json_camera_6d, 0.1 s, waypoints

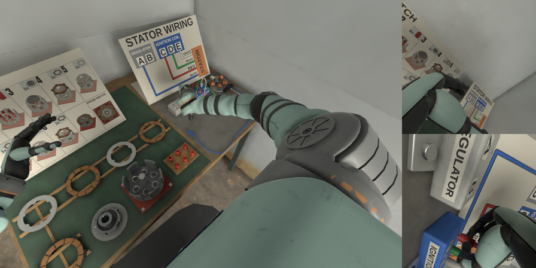R -38 -211 847, 51 -34 79, -81 -51 30, 0, tips 14 30 90, 15 48 92, 5 38 53. L -336 -8 406, 78 -58 22, 60 62 -50, 81, tips 13 10 103, 18 -89 104, 3 -89 105. Base. Camera 634, 5 -56 -83
{"right": {"position": [-0.038, -0.211, 0.847], "rotation": [-0.300, 0.791, 0.533, -0.809, -0.507, 0.298], "gripper": 0.000, "thumb": [0.014, 0.030, 0.090], "index": [0.015, 0.048, 0.092], "middle": [0.005, 0.038, 0.053]}, "left": {"position": [-0.336, -0.008, 0.406], "rotation": [-0.152, -0.529, -0.835, 0.601, 0.621, -0.503], "gripper": 0.081, "thumb": [0.013, 0.010, 0.103], "index": [0.018, -0.089, 0.104], "middle": [0.003, -0.089, 0.105]}, "base": [0.000, 0.000, 0.000]}

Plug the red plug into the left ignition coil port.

{"right": {"position": [-0.037, -0.207, 0.853], "rotation": [-0.300, 0.789, 0.536, -0.808, -0.509, 0.297], "gripper": 0.000, "thumb": [0.018, 0.047, 0.080], "index": [0.020, 0.031, 0.080], "middle": [0.005, 0.038, 0.053]}, "left": {"position": [-0.336, -0.009, 0.408], "rotation": [-0.151, -0.530, -0.835, 0.601, 0.621, -0.503], "gripper": 0.081, "thumb": [0.013, 0.010, 0.103], "index": [0.018, -0.089, 0.104], "middle": [0.003, -0.089, 0.105]}, "base": [0.000, 0.000, 0.000]}
